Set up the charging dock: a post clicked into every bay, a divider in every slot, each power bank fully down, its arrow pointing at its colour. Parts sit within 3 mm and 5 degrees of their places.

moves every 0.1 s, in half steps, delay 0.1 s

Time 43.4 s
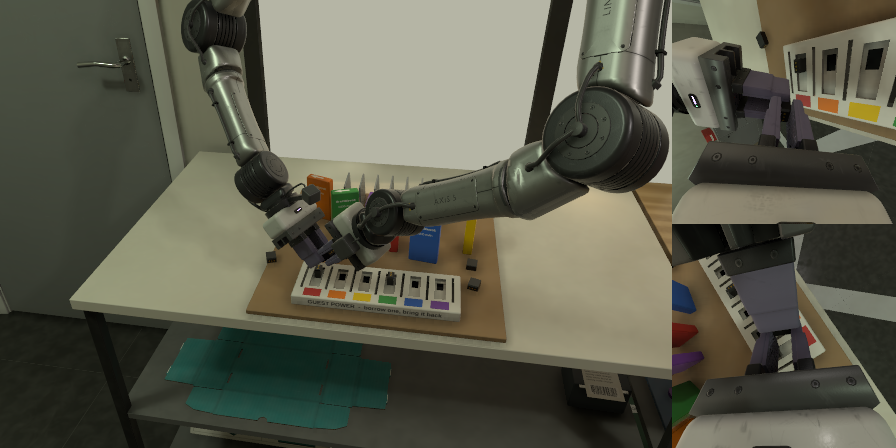C533 R493653455558571460443500418019e440570533 L496648454442571540558571460011e574568393

hold
hold
R500500500500500500513
hold
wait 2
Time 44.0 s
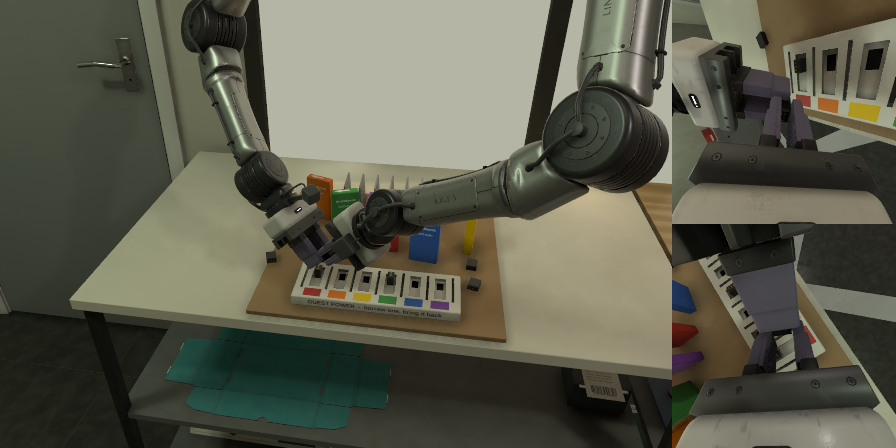C533 R493653455558571460443500418028e440570533 L496648454442571540558571460011e574568393

hold
hold
R496496501500500500504 L505496497
R488486508 L514486493500498498500
R476482520507506504500 L533482490496494487500
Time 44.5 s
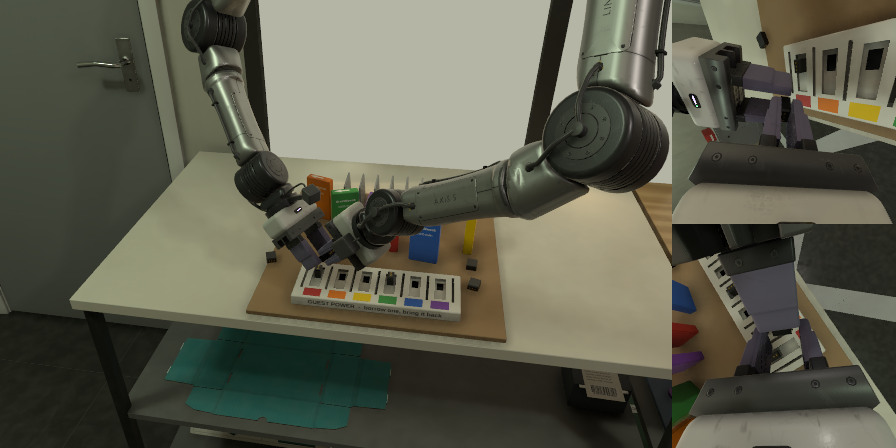C533 R493653456558571460443500418036e440570533 L496648454442571540558571460011e574567393

R462486535521514508500 L556482495494488470500
R453496550534524513500 L577488503488482457500
R447508561543532521500 L592494510484476448500
R446520567546538526500 L598502518481472445500
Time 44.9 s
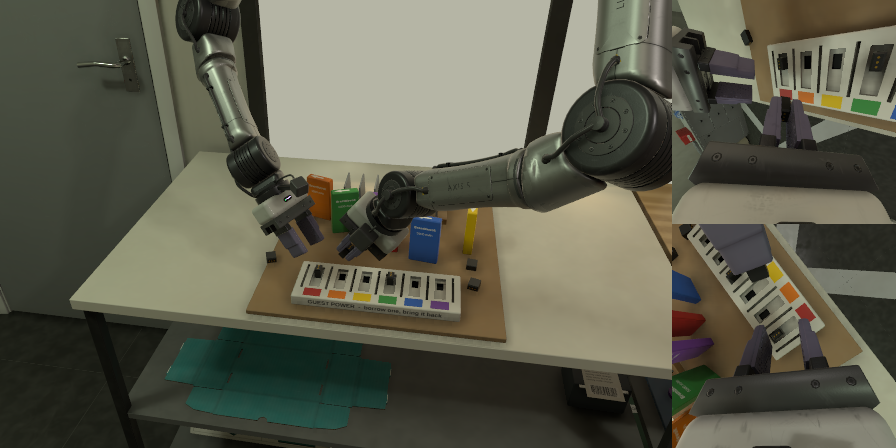C533 R486650462551579465436507424036e437566540 L507645452452582532573557462011e578564388

R445528569545542528500 L600506520477470444500
R446532567543546529500 L596512519476472448500
R448536567538546532500 L586518517477474452500e495526534
R453538560534544531500 L567524513481478463500
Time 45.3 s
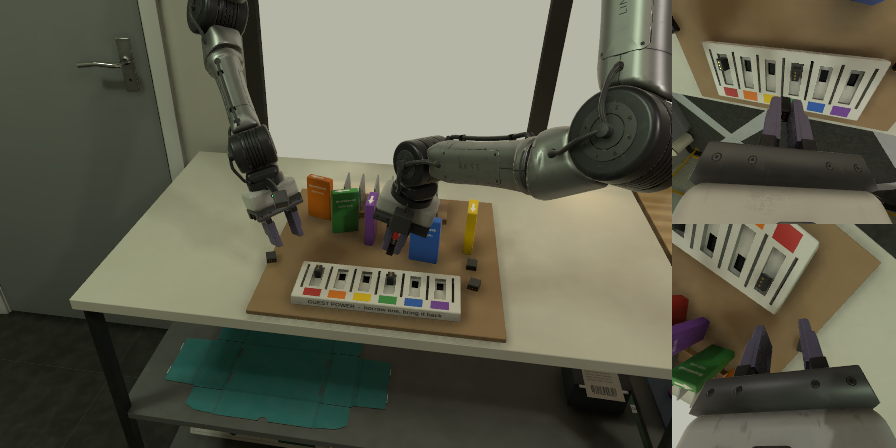C533 R475655476527595481415514449036e441566548 L527646456482598512594520473011e580567391

R459540553529540530500 L539528508486486477500
R470538537522532525500 L518524504492492488500
R483534523513520515500 L506512501
R494524509507508507500
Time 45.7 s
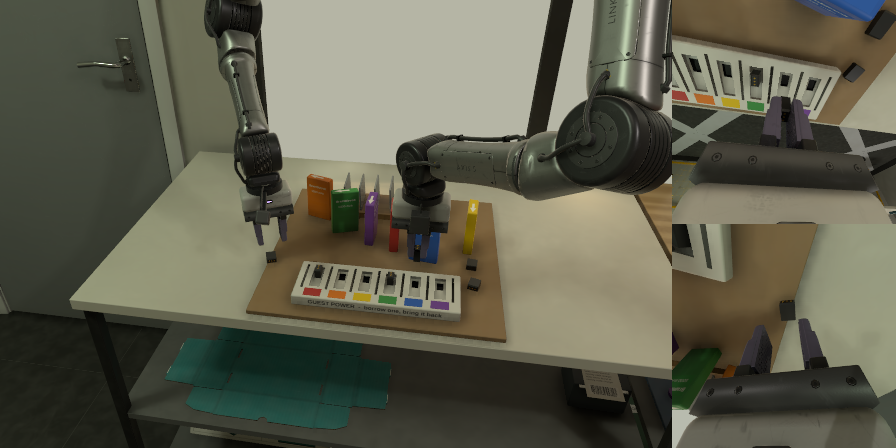C533 R466663487503600497403503477036e448569552 L536651457500600500599500483011e579571396

hold
hold
hold
hold
hold
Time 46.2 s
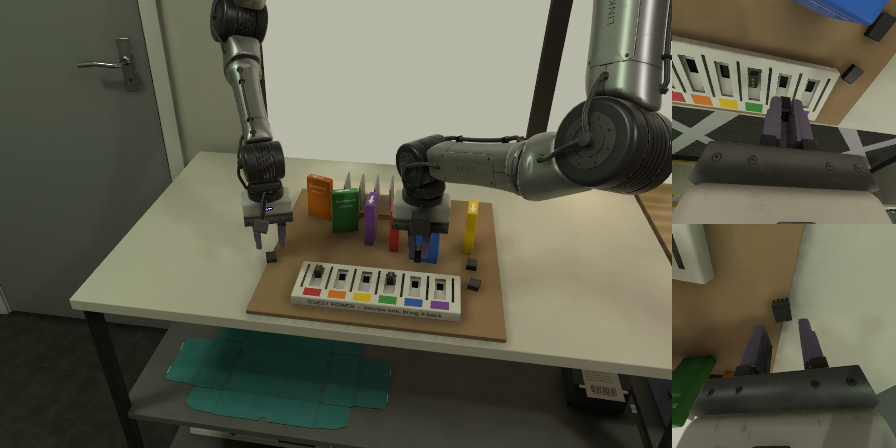C533 R465666488500600500402500480036e450570551 L536651458500600500599500484011e579571397

R498510500500502500500 L500524500
R496520499500504500500 L500548498
R498526500 L500562500
R500526500 L500560500
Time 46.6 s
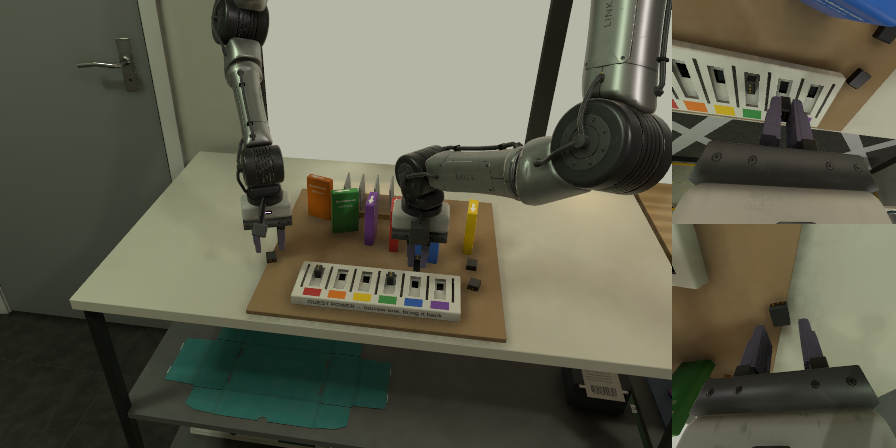C533 R465669488500600500402500482036e451571550 L536657457500600500599500483011e579572399

R502520500 L500546500
R500514500500500500464 L500526500
L502512500
L504506499
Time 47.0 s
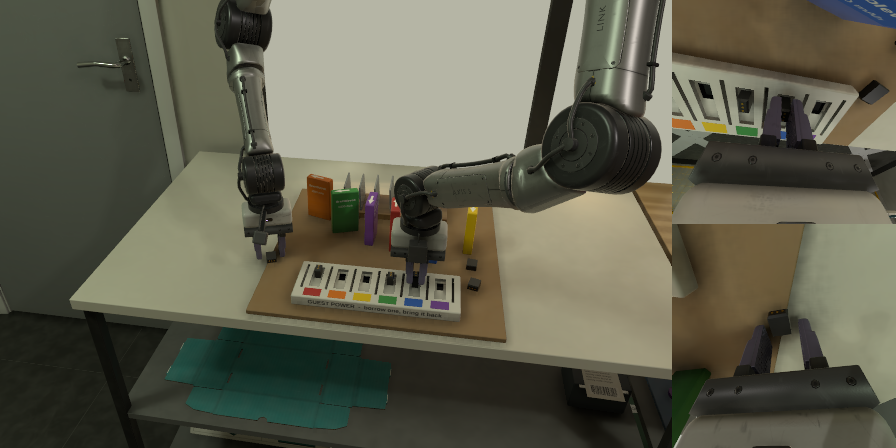C533 R465672488500600500402500482036e452572548 L536665457500600500599500483011e578575403

L500504500
L496502499
L498502500
L500502500
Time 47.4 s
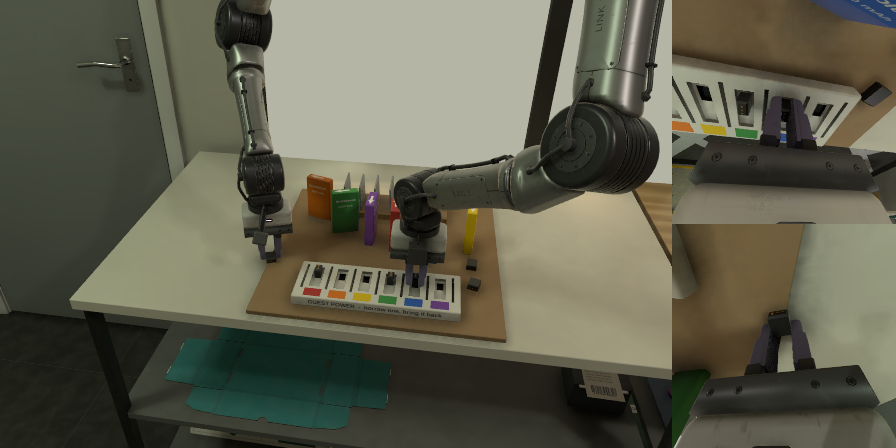C533 R465672488500600500402500482019e452573548 L536666457500600500599500483011e578575404

hold
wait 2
L500506500
L500512500
L500516500
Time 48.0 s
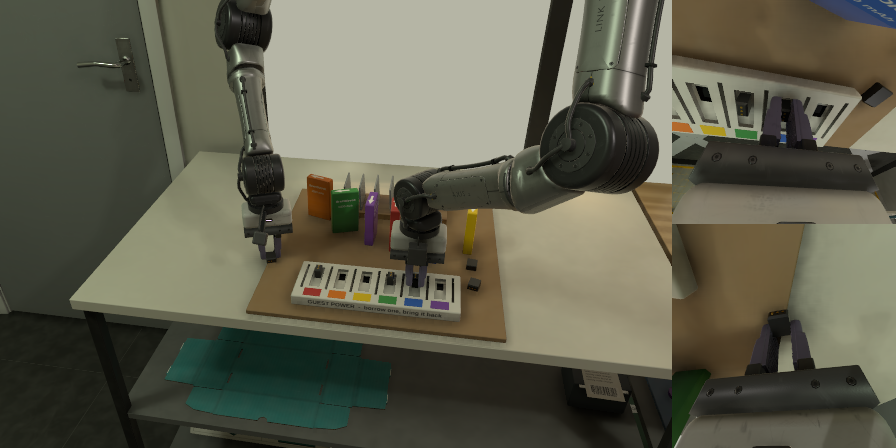C533 R465672488500600500402500482019e452572548 L536667457500600500599500483011e578575404

L500520500
hold
L500520500
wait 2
L500510500
R500498502 L500504500500500500513
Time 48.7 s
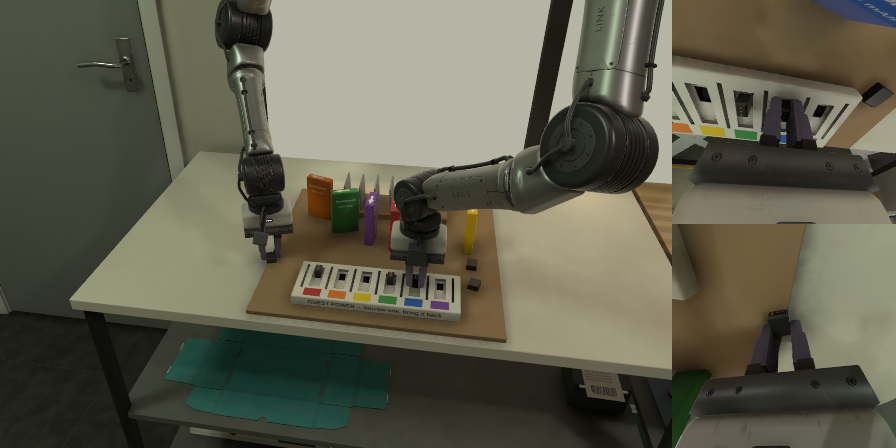C533 R465672488500600500402500482019e452572548 L536667457500600500599500483011e578575404

R500486502 L500502500
R505470497500498498500
R526454485500484492500
R555448470497468483500
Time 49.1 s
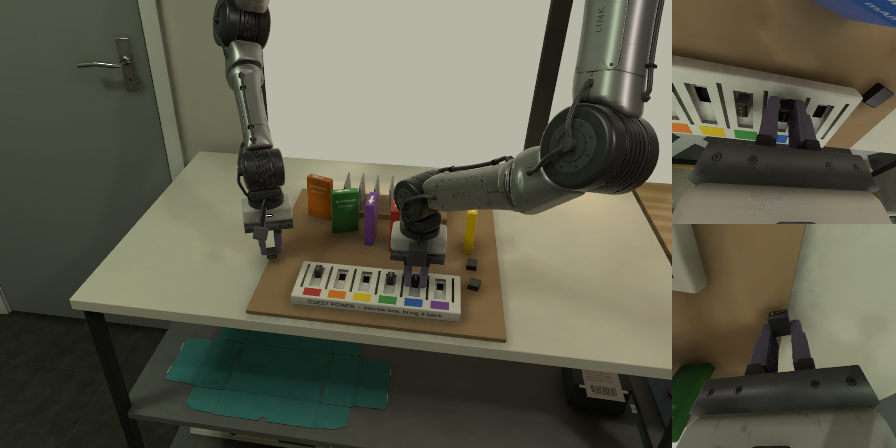C533 R466668487501600500402501481019e451572549 L536667457500600500599500483020e578575404

R581454453495454473500
R595466446494446468500 L502496500500500500506
R602476441491442465500 L500484500
R606480442486442467500 L500472498499500504500
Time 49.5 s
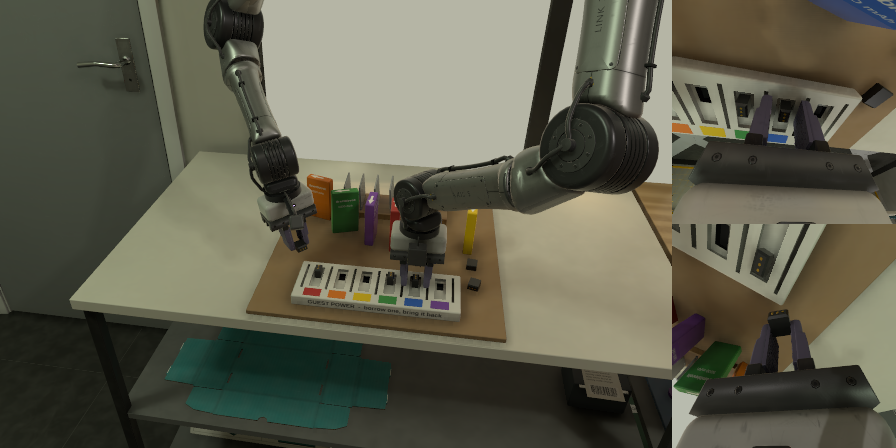C533 R482660478519598500416517449019e448572544 L536666458500600500599500483030e578575404

R606484440482442466500 L506456491500496518500
R604486439478444465500 L513446486500492539500
R606486438475446464500 L525442478501488553500
R606486442472448466500 L531442476504486562500e628472475
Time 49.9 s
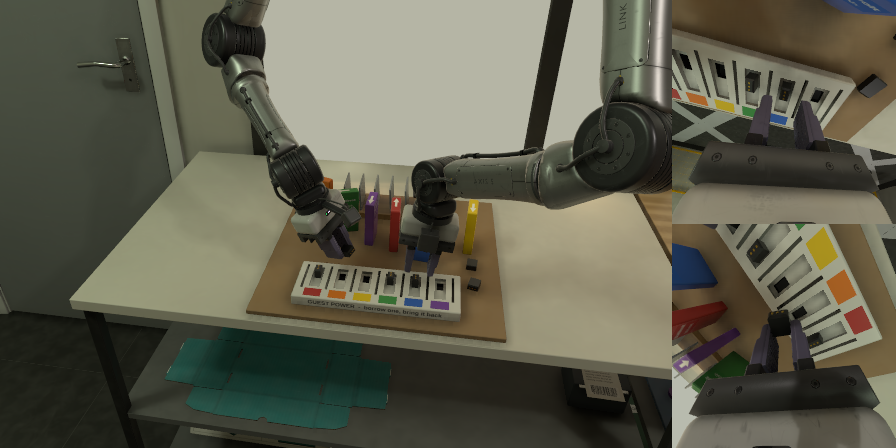C533 R504656465543590500448524418019e450576531 L538657455482598500598517487030e586573399

R604486441468448467500 L536442473505486564500
R602486441466452467500 L537444471506488562500
R595488446468458469500 L532454472505490556500
R585492452471464474500 L524468474505494546500
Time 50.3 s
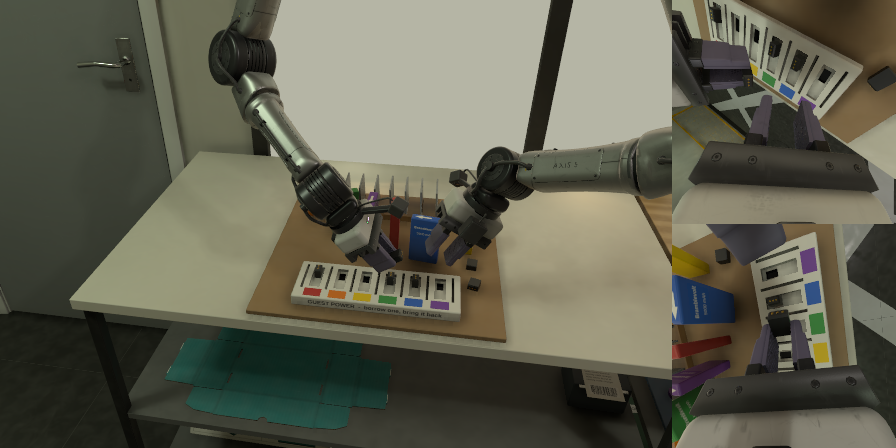C533 R525653453563578500486512402019e456580516 L544645450443582500582557497030e613566396

R560498463479476483500 L504492482503496527500
R537502477489490492500 L487510491502498513500
R516504491 L482512498
L493506503
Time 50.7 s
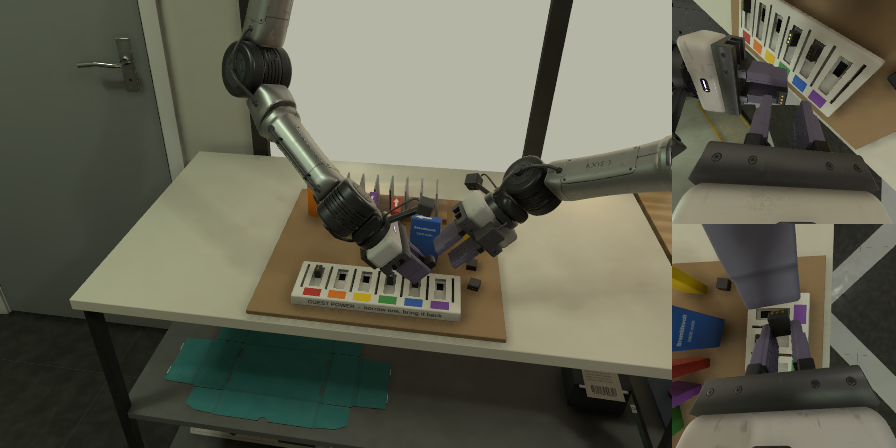C533 R537653446571571500500500400019e463583507 L545644446429571500571571500030e624564399

hold
hold
hold
hold
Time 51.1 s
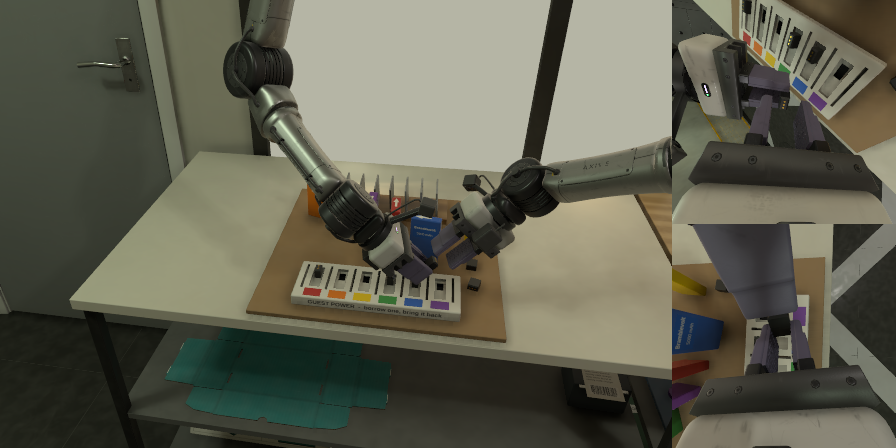C533 R537653446571571500500500400019e464583506 L545644447429571500571571500030e624564399

hold
L494506499
L486512497
L482516498
L484516501
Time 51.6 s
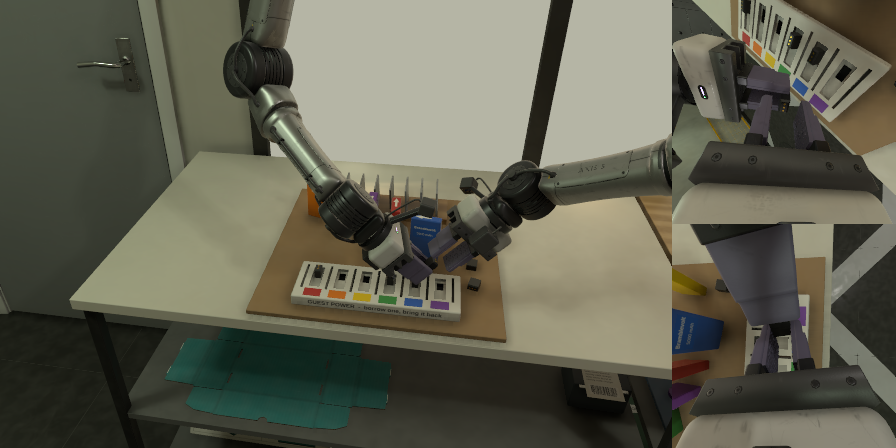C533 R537653446571571500500500400019e464583506 L543646446429571500571571500030e623565400

L487514502
L492510500
hold
hold
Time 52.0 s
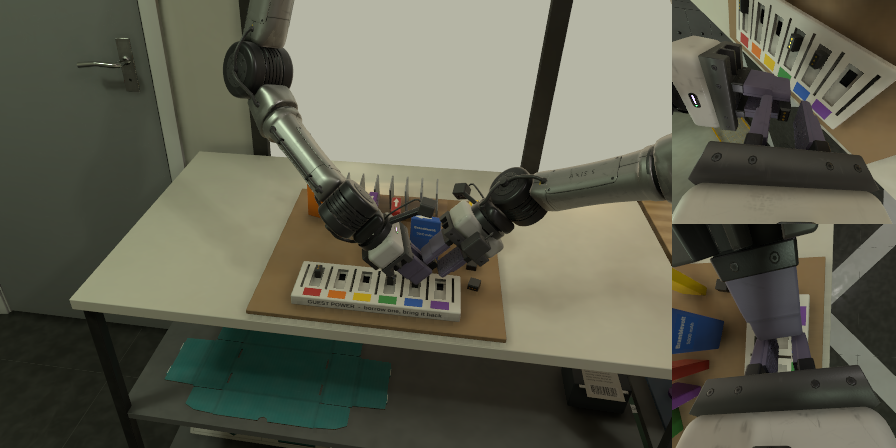C533 R537653446571571500500500400019e464583506 L540649446429571499571571500030e620567401

hold
L500500500500502500470
hold
L500500500500500500500
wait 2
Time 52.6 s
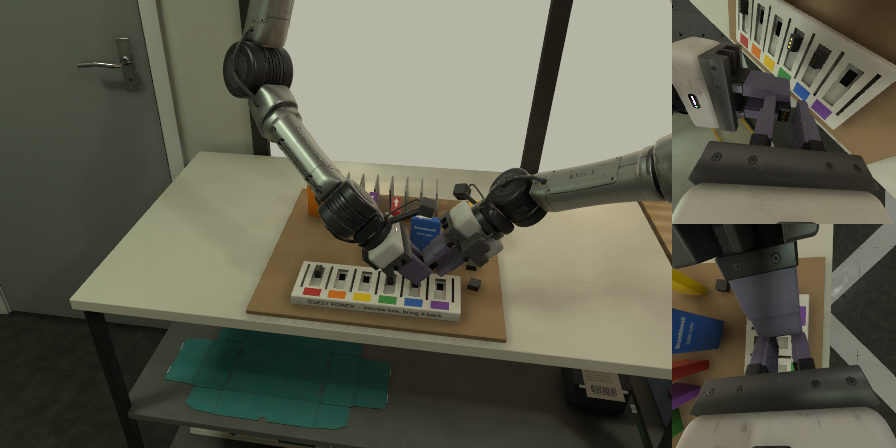C533 R537653446571571500500500400019e464583506 L540649446429571500571571500018e620567400

hold
hold
L500500500
hold
hold
R500500500500500500513
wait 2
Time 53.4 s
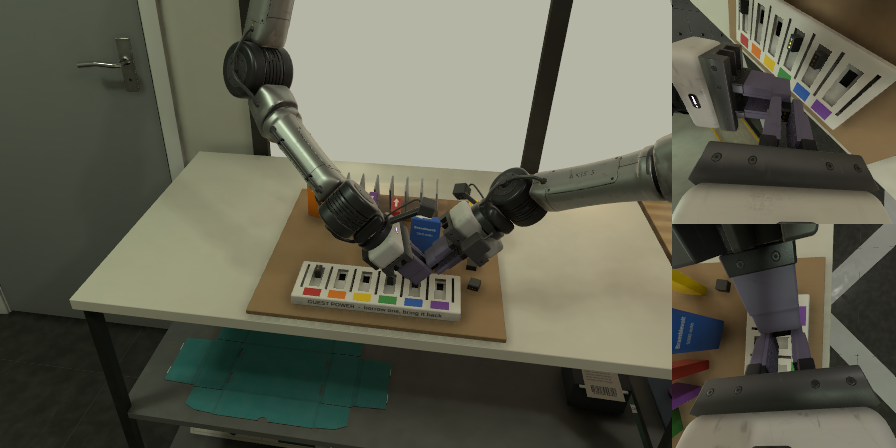C533 R537653446571571500500500400019e464583506 L540649446429571500571571500011e620567401

hold
hold
hold
R494494501 L504496501
R485486501 L512490500499500496500
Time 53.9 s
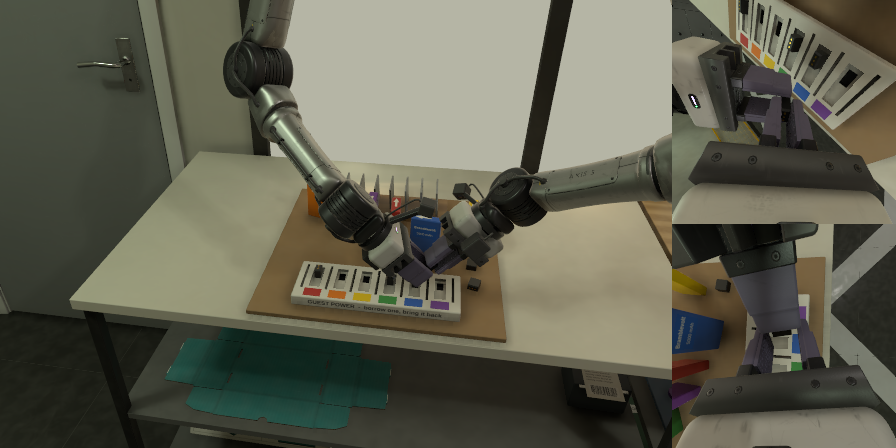C533 R537653446571571500500500400032e464583506 L540649446430571500571570500011e620567401

R466478505500500510500 L516488503498502489500
R450470514499500524500 L513492505498504481500e480492476
R433470529500500541500 L510498510497504473500
R423476546499500553500 L507500514495506464500
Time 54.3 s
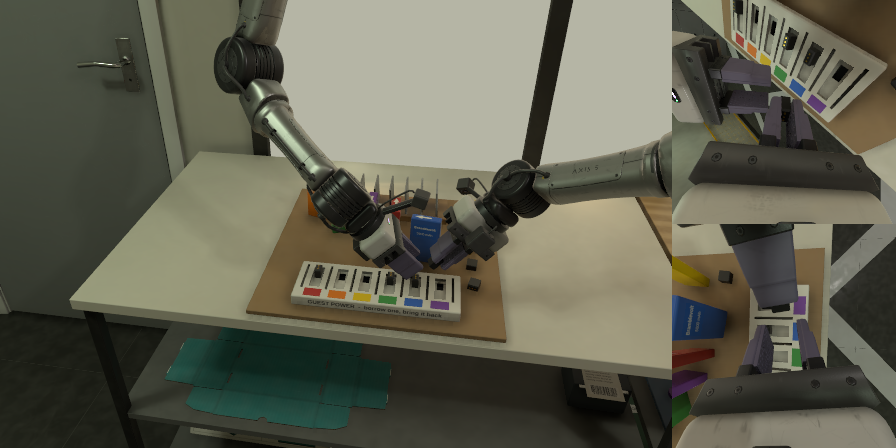C533 R531649448565576500500500400032e458581509 L543647447435576500576565499011e619565398

R420482553501500557500 L510504520496508458500
R421484557500500559500e473486542 L510506522495510452500
R424486554501500557500 L509508524496510450500
R432488554499498553500 L509508524496510450500
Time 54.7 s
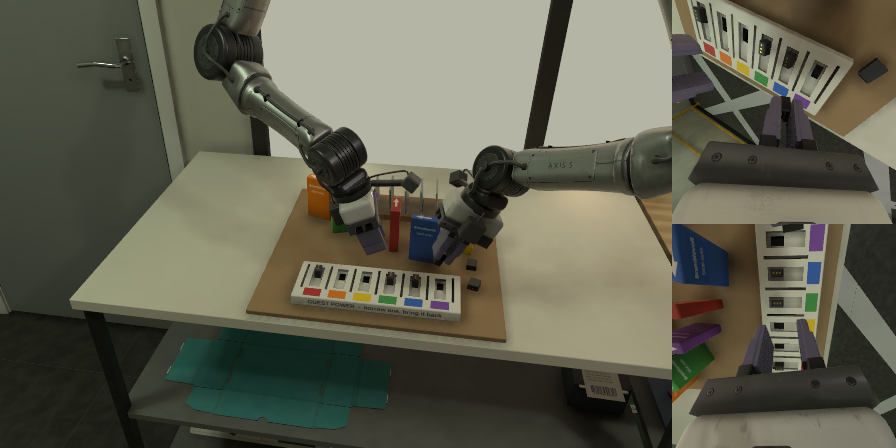C533 R515645458531595500500500400032e449577517 L545647450458591500591542493011e608566393

R445490542500498543500 L510510520499510455500
R461492531501500527500 L507510514500508461500
R478496518502500513500 L505510507500506469500
R490498508 L503512507500504478500
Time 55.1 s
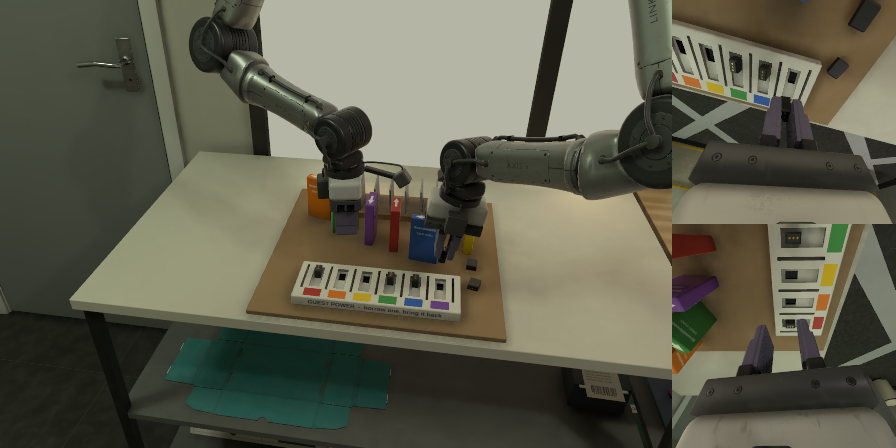C533 R504642467502600500500500400032e446575522 L547649455489599500598511485011e594569393

L502510502499502485500
hold
hold
hold
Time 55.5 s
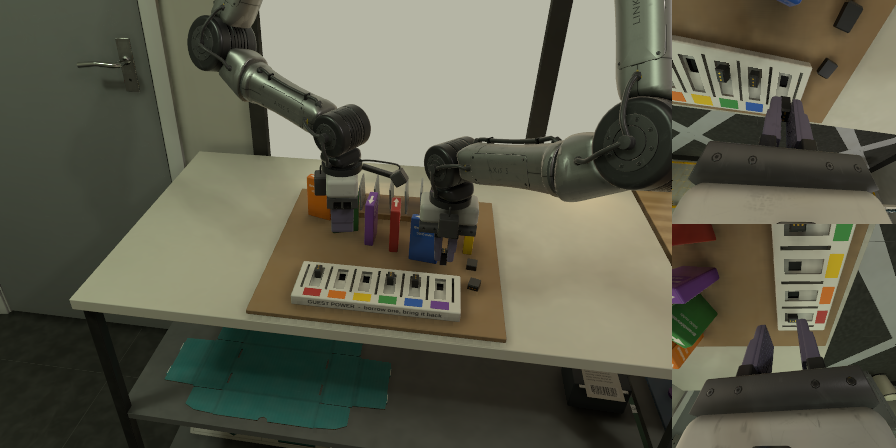C533 R502642468500600500500500400032e446575523 L548651455500600500599500483011e589570394

hold
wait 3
L500524500
L500548500
L500562500e485514522
